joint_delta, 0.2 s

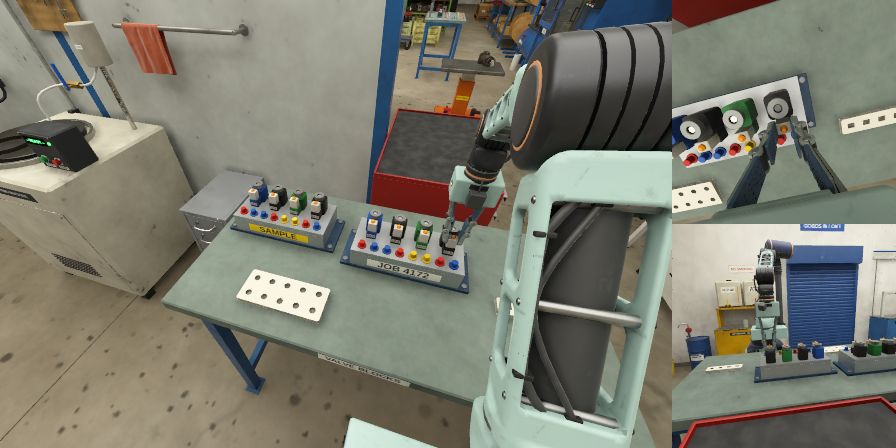R joints -14 30 -18 92 10 59 -7, 548 6 139, -1 -1 -100, 1 -100 1, 23. Torso joints 399. Base. Head 17 44. Camera -3 159 640, 69 21 -69, 29 -96 0

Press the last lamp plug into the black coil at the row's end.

R503510503504503488498490 B500500500
